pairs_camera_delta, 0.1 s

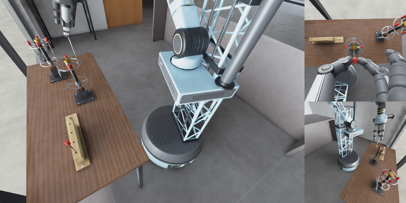R -379 -317 607, -35 71 61, -42 -70 57, 9, tips 0 -18 175, 30 95 176, 0 14 177, -30 95 176. Base. Camera 1422, 5 -66 -75

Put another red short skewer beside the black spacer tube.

position x=-1 y=+16 z=+19 grip=-9 thumb thumb_x=+0 thumb_y=+8 thumb_z=-3 index index_x=+0 index_y=+0 index_z=+0 middle middle_x=+0 middle_y=-12 middle_z=-5 ring ring_x=+0 ring_y=+0 ring_z=+0 | base forward=+0 left=+0 turn_left=+0.0
